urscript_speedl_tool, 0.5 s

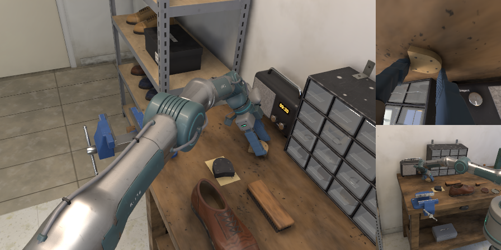R 297 706 798, 60 79 -11, 31 -10 95, 61. Camera 731, 3 63 77, 100 -4 0

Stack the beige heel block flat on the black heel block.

speedl(in_tool([-0.022, -0.009, -0.051, -0.04, 0.01, -0.05]), a=5)
rq_move(109)
